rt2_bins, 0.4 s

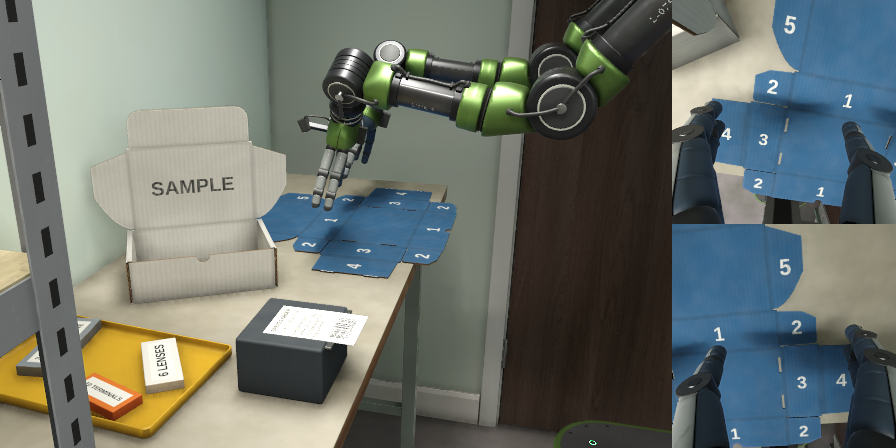R 730 -119 896, 29 0 -96, 0 -100 0, 126, tips 0 -75 146, 12 74 147, -12 74 147. L 712 127 906, 20 3 -98, 8 -100 -1, 126, tips 0 75 145, 12 -74 147, -12 -74 147. Base. Camera 371 1319 1279, 25 -91 -33, -96 -27 0

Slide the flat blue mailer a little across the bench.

0 128 129 109 128 128 128 0 128 128 128 128 128 128 128 128 128 128 129 109 128 128 128 0 128 128 128 128 128 128 128 128 128 128 128 128
